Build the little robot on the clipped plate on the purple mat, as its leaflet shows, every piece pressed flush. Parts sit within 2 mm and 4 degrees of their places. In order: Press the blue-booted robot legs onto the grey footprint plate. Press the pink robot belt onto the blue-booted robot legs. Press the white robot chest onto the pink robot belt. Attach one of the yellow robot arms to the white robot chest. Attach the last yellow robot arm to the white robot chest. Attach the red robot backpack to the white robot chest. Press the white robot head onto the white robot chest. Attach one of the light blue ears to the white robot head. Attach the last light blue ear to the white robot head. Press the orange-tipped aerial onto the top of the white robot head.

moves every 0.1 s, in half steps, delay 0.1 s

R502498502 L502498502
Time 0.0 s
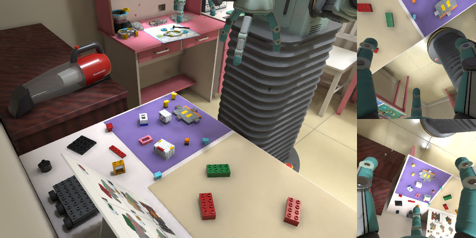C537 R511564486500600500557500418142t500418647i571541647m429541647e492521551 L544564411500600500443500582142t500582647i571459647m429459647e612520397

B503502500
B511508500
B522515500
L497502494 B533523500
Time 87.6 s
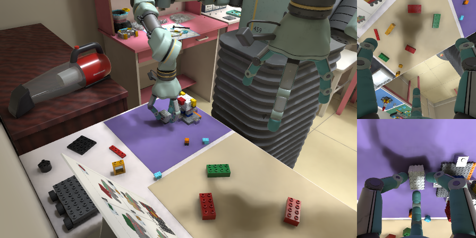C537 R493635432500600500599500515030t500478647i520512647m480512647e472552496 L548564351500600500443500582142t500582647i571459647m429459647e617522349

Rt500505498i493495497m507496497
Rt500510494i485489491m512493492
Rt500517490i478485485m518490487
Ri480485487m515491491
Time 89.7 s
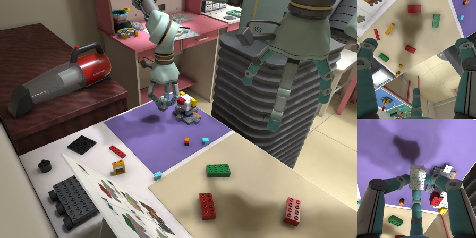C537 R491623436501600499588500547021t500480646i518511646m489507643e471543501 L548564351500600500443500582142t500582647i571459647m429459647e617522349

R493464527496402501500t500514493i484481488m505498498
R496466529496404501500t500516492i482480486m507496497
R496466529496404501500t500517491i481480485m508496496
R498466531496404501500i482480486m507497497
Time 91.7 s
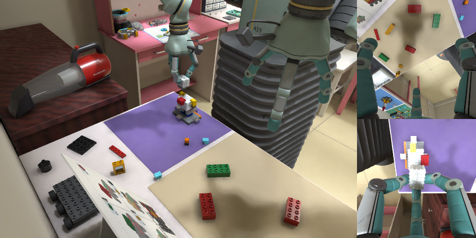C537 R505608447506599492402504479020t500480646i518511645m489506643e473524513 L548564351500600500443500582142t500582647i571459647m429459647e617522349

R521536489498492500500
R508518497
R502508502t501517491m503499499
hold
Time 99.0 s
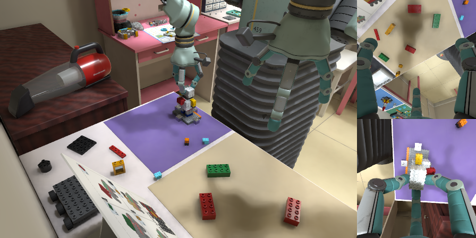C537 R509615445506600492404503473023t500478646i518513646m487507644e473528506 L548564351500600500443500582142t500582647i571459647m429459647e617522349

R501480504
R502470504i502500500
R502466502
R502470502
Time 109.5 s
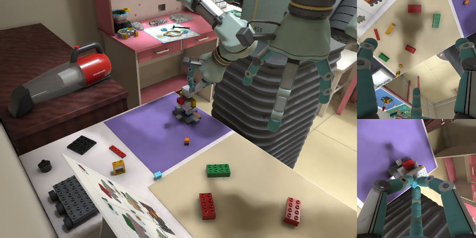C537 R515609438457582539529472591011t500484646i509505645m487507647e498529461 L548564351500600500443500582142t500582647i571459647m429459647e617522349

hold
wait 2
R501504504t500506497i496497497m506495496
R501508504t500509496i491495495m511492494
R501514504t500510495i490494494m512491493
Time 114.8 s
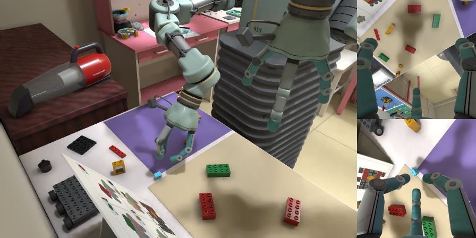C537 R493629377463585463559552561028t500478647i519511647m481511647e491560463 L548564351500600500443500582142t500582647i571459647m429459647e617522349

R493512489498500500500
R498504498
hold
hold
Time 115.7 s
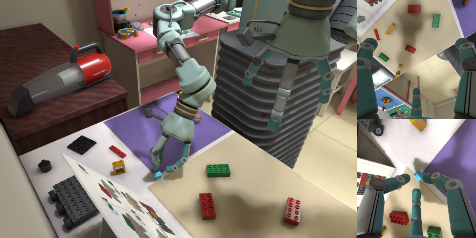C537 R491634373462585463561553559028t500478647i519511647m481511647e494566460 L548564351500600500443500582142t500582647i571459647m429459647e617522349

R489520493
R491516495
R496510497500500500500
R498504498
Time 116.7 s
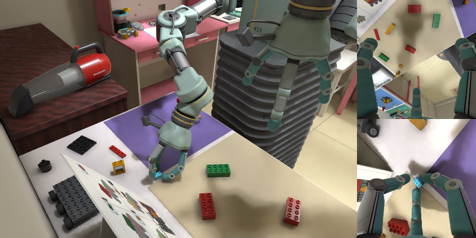C537 R489638371461585464562553558026t500479647i518510647m482510647e496569459 L548564351500600500443500582142t500582647i571459647m429459647e617522349

Rt500504500i495498500m504498500
Rt500503499i496498498m504497498
Rt500502500i497498500m502499500
Rt500502499i496498498m504498498
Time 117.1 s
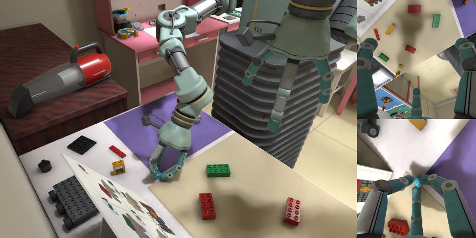C537 R489638371461585464562553558015t500485646i514508647m486508647e496569459 L548564351500600500443500582142t500582647i571459647m429459647e617522349

Rt500502499m505498498
Rt500500501i498500500m501500500
Rt500499501m501501500
Rt500501500i497499499m504499499
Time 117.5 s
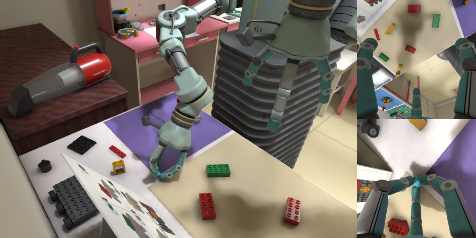C537 R489638371461585464562553558013t500487646i514507646m487506647e496569459 L548564351500600500443500582142t500582647i571459647m429459647e617522349

Rt500499500i498500500m502500500
Rt500499500i498500499
Rt500499500i497500499m502501499
hold
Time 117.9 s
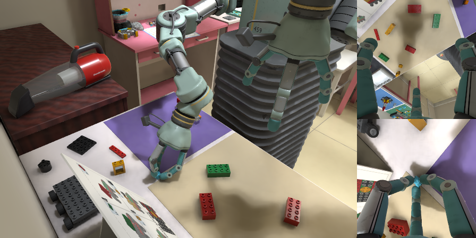C537 R489638371461585464562553558014t500486646i514507647m487507647e496569459 L548564351500600500443500582142t500582647i571459647m429459647e617522349

hold
Ri497499499m503500499
R501492508i496499499
R504480518
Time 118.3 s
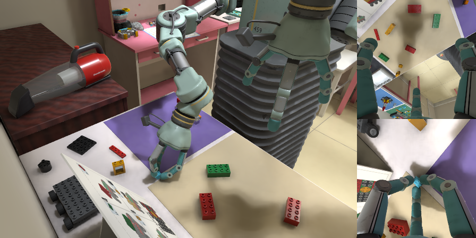C537 R489638371461585464562553558014t500486646i513507647m487507647e496569459 L548564351500600500443500582142t500582647i571459647m429459647e617522349

R509462537502496500500m504500499
R519442568506484497500
R522432592511468495500i496500498
R523436600517450492500m504499498
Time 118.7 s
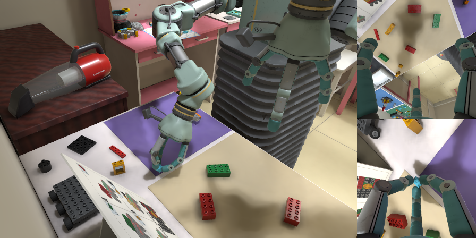C537 R491633376463585464560552560014t500486646i513507647m487508647e492564463 L548564351500600500443500582142t500582647i571459647m429459647e617522349

R520444594519436492500
R517452589519426490500i495499498m505499498
R517454587515422490500
R517456587511422491500
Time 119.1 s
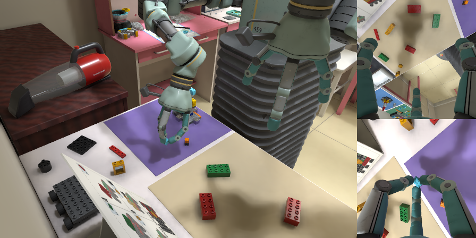C537 R494623393479590463538543582013t500486646i513507647m487507647e480554478 L548564351500600500443500582142t500582647i571459647m429459647e617522349

R519456588505422491500
R519458588501422490500m505499498
R520458590497422490500
R517460589493424491500i494499498m506499498
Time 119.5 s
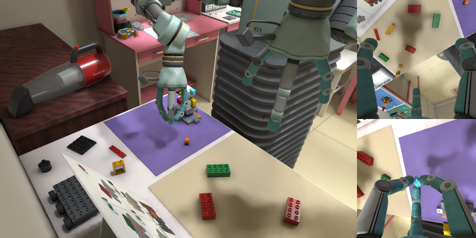C537 R498616410504593462493538592013t500486646i513507647m487507647e471549500 L548564351500600500443500582142t500582647i571459647m429459647e617522349

R518462591489424491500
R518466591485424490500
R520468594481426490500
R523470602479432491500
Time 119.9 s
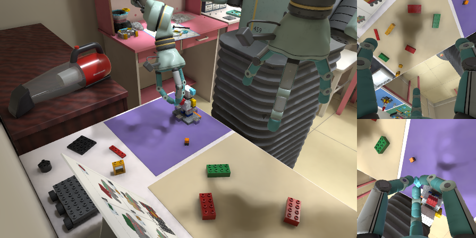C537 R501610423524590463460544580013t500486646i513507647m487507647e469548513 L548564351500600500443500582142t500582647i571459647m429459647e617522349

R524474608479446493500
R523484602487466496500
R521496584494484499500i493499497m507498498
R515508555
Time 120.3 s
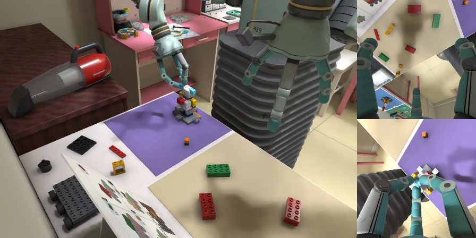C537 R505605441541584464438555557013t500486646i513507647m487507647e468551532 L548564351500600500443500582142t500582647i571459647m429459647e617523349

R508512529
R503510512
Rm507499497
hold
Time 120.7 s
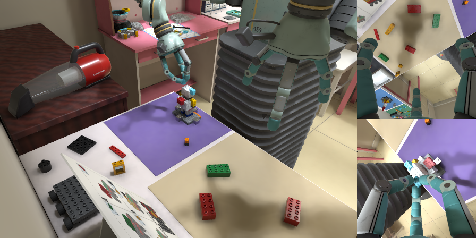C537 R506607448541584464437555555013t500486646i513507647m487506647e469552539 L548564351500600500443500582142t500582647i571459647m429459647e617522349

hold
R502500502500498500500
R502502502500496500500m507500497
R502506502i492499497
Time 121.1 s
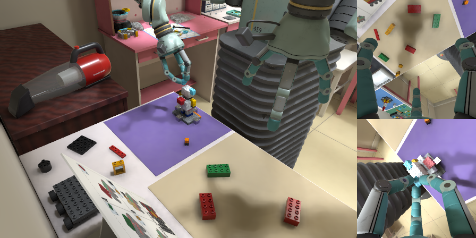C537 R506607448542584464437555555013t500486646i513507647m487506647e469552538 L548564351500600500443500582142t500582647i571459647m429459647e617522349

R502506502
R502506502m507500496
R502504502
hold
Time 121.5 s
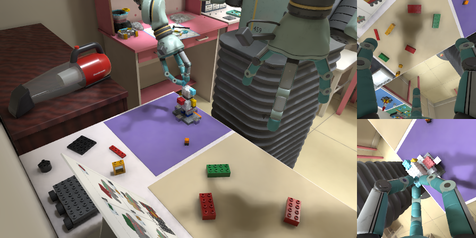C537 R506609448542584465436555554013t500486646i513507647m488507647e469553538 L548564351500600500443500582142t500582647i571459647m429459647e617522349

hold
Ri492499496
Rm508500498
hold
R502500504
R500504502
R500510502i491499497
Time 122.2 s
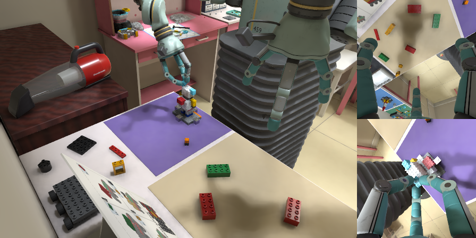C537 R507609449542584465436555554013t500486646i513507646m488507646e469553538 L548564351500600500443500582142t500582647i571459647m429459647e617522349

R500514502m508501498
R502516502
R502518502
R504518501i491500497
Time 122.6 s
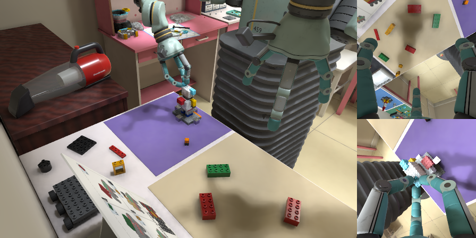C537 R506611449542584465436555554012t500486646i512506646m487506647e469555538 L548564351500600500443500582142t500582647i571459647m429459647e617522349

R506520499
R504516499t500502500i491501497m508502497
hold
Rt500506499i492500498m508503497
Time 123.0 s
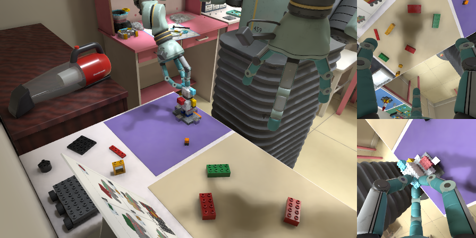C537 R506613448542584465436555554015t500482648i512507646m487506647e469556538 L548564351500600500443500582142t500582647i571459647m429459647e617522349

Rt500508498
Rt500509497m509503498
hold
Rt500505496i496500498m505505498
R502502502t500499496i502503498m499508498
R502498502t500498496i504504498m498508498
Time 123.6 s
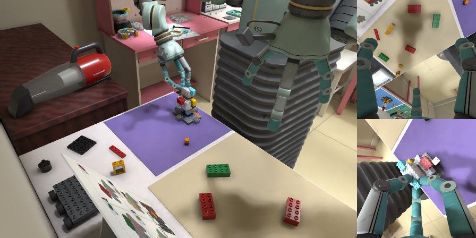C537 R507614448542584465436555554016t500482648i512509646m487508646e469556538 L548564351500600500443500582142t500582647i571459647m429459647e617523349

R500492502t500498497i505504498m497507498
R500486502t500498499i505503500m496503500
R502484504t500498500i505500501m495498501
R502484502t500498502i504499502m496497502
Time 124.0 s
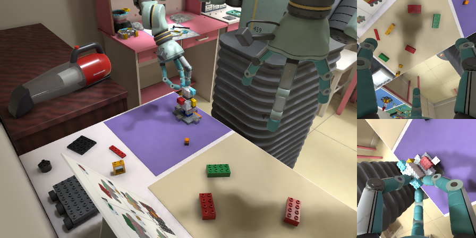C537 R506612448542584465436555554028t500478644i518513645m483515645e469555538 L548564351500600500443500582142t500582647i571459647m429459647e617522349

R501486504t500498502
R497486504m499498501
R493480509502500504500
R489472511507500509500
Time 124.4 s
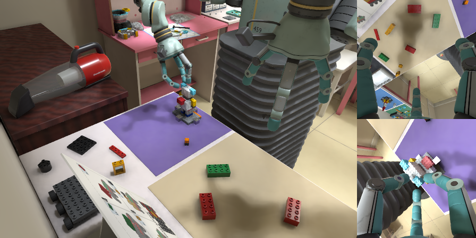C537 R506611449542584465436555554031t500477646i521512646m480512646e469554538 L548564351500600500443500582142t500582647i571459647m429459647e617522349

R488458514521500524500
R489452511533500538500e498402438
R500452500543500549500e503384395
R513462488545500553500t500503500i497498500m503498500
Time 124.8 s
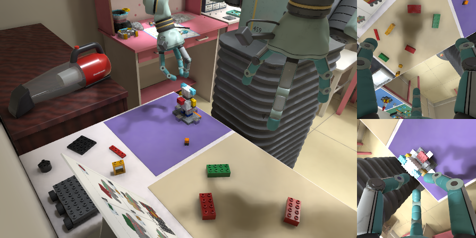C537 R503604451529593476429537560031t500476646i521512646m480512647e469545534 L548564352500600500443500582142t500582647i571459647m429459647e617522349

R524486479540500545500t500504500i496498500m504497500
R525506477531500536500t500504500i496498500m504497500
R520520483519500522500t500504500i496498500m504497500
R513520492t500504500i496498500m505498500
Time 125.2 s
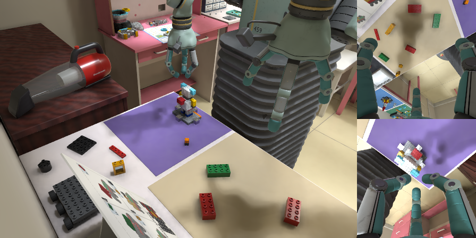C537 R506603448502600498424503564023t500481646i517510646m484509647e472529512 L548564351500600500443500582142t500582647i571459647m429459647e617522349

R506512499t500504500i496498500m505498500
Rt500504500i496498500m505498500
Rt500504500i496498500m505497500
Rt500504500i496497500m505497500
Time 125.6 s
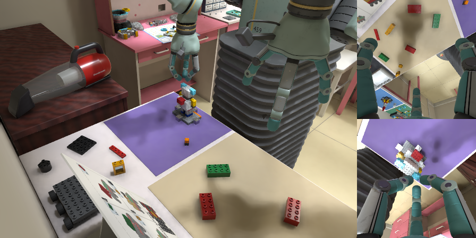C537 R507605447500600500423500564012t500486646i513508647m489507647e473529506 L548564351500600500443500582142t500582647i571459647m429459647e617522349

Rt500504500i496497500m505497500
Rt500504501i496497500m505497500
Rt500504501i495498500
R501500504t500505500i495498500
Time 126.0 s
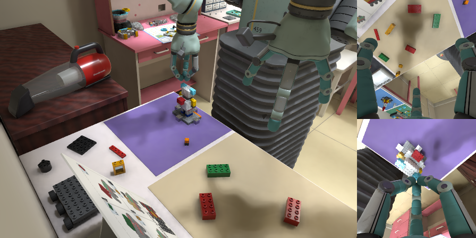C537 R507605447500600500423500564002t500490647i509504647m494504647e473529506 L548564351500600500443500582142t500582647i571459647m429459647e617522349

R501510504t500503499i497499499m504498498
R501518506t500505497i494497496m507496496
R501522506t500505497i494496496
R501518504
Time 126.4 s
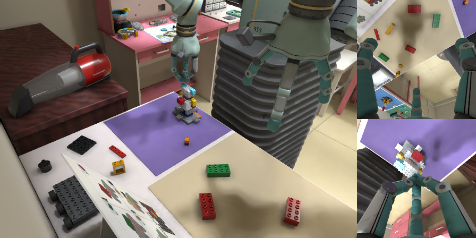C537 R507607447500600500423500564000t500492647i507504647m494504648e473530506 L548564351500600500443500582142t500582647i571459647m429459647e617522349

R500514502i494497497
R500510502
R500512502
R500516502
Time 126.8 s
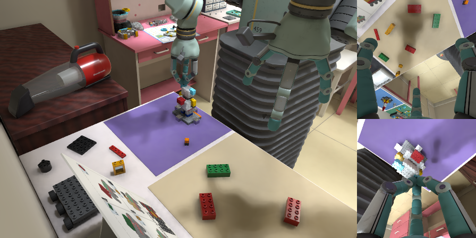C537 R507609448500600500423500564000t500492647i507504647m495504647e472531506 L549564351500600500443500582142t500582647i571459647m429459647e617522349

R500518500t500508496i489494494m511493494
Rt500512494i485491491m515490490
Ri485491490
R500518502t500510495i486492492m515490491
Rt500506497i492495495m510493495
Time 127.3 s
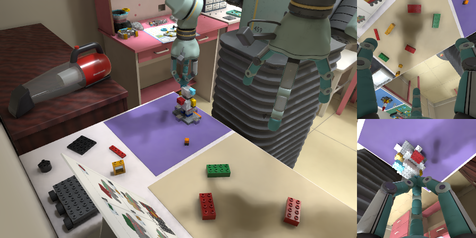C537 R507609448500600500423500564000t500494646i506504647m495504647e472531506 L548564351500600500443500582142t500582647i571459647m429459647e616523349

Ri492495496
Ri491495495m511493495
R500516502t500507497i490494495m512492494
R500506502t500508496i489493494m513491493
R502496502t500509496i487493493m514491492
R502488502t500510495i486493492m515491491
R502480500t500509495i488494493m513492492
R502472488t500503497i494497496m507496495
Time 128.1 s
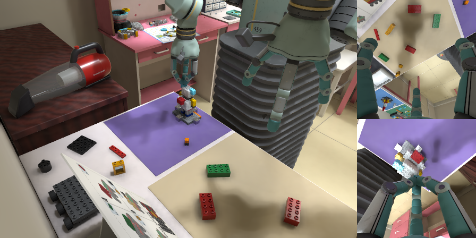C537 R507608447500600500423500564000t500493647i507503647m495503648e473531505 L548564351500600500443500582142t500582647i571459647m429459647e616523349

R502472467t500493499i504503498m495503498
R505488427t500487500i511507500m487507499
R506510388t500488500i511507500m487508499
R507534364m490506501
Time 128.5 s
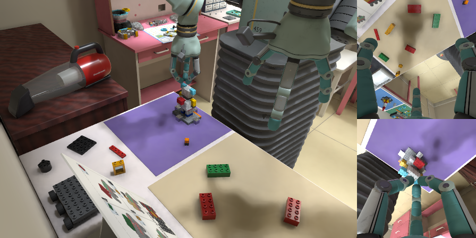C537 R508606437500600500423500564018t500482647i515508646m486508646e475530496 L548564352500600500443500582142t500582647i571459647m429459647e617522349

R506552360500502500500t500497500i504503500
R506572370
R506584384
R503590413
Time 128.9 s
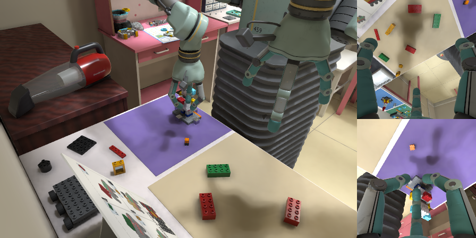C537 R509617413501600501424500565026t500479647i518511646m482511647e483539475 L548564351500600500443500582142t500582647i571459647m429459647e617522349

R503584441
R500566472
R501544490
hold
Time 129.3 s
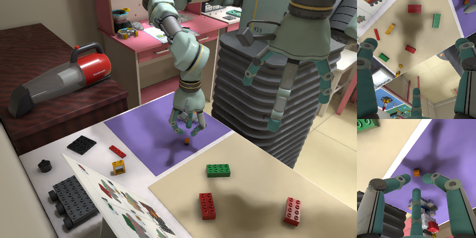C537 R510630405500600501424500565027t500479647i518511646m482511647e487548468 L548564351500600500443500582142t500582647i571459647m429459647e617522349

R502506502
hold
hold
R501506504498502500500
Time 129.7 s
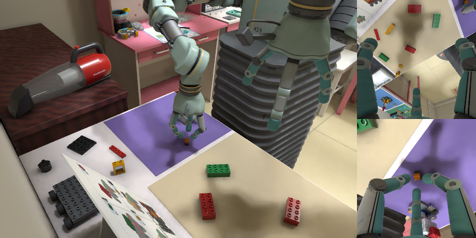C537 R510631405500600500424500565027t500479647i518511646m482511647e487549467 L548564351500600500443500582142t500582647i571459647m429459647e617522349

R501516504
R501526506
R501528504
R501526504
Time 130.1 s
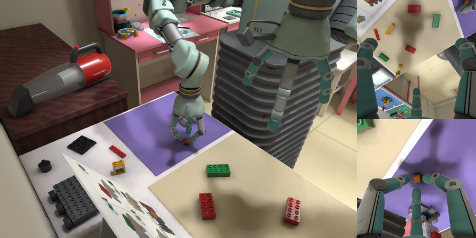C537 R510635405500600500425500566027t500479647i518511646m482511647e487552468 L548564351500600500443500582142t500582647i571459647m429459647e617522349

R500520502
R502514504
R502508502
hold
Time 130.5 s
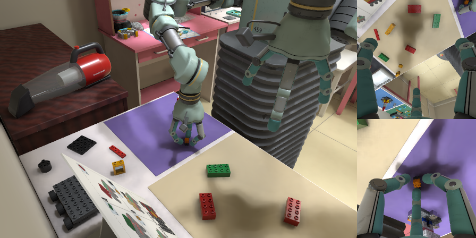C537 R510638405500600500425500566027t500479647i518511646m482511647e487554467 L548564351500600500443500582142t500582647i571459647m429459647e617522349

R500500502
hold
Rt500505500i496498500m505497500
hold
Rt500505500i496498500m505497500
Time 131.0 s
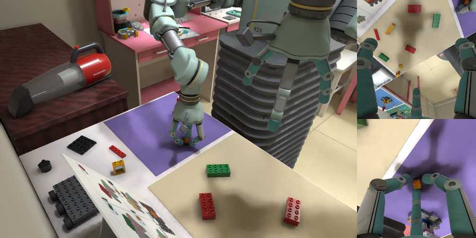C537 R510638405500600500425500566023t500481647i517510646m484510647e487554467 L548564351500600500443500582142t500582647i571459647m429459647e617522349

Rt500504500i496498500
Rt500503499i496498499m504497498
Rt500502500i498498500m501499500
Rt500503499i496497498m505497498
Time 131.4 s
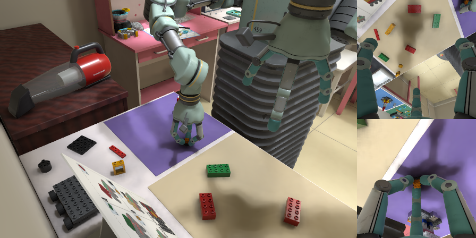C537 R510638405500600500425500566014t500485646i513508647m487507647e487554467 L548564351500600500443500582142t500582647i571459647m429459647e617522349

Rt500507497i491495495m510495495
Rt500510495i488493493m513493493
Rt500508496i491495495m510494495
Rm508495495
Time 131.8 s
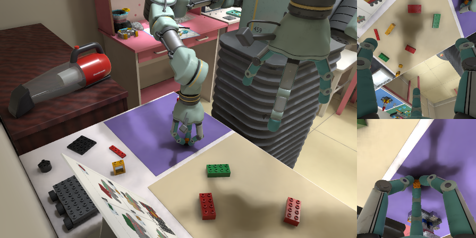C537 R510638405500600500425500566011t500486646i512507646m490506646e487554467 L548564351500600500443500582142t500582647i571459647m429459647e617522349

Rm507495496
R501488506t500504498i495496498m504497498
R502472512i495496497
R502446528500492500500t500505498
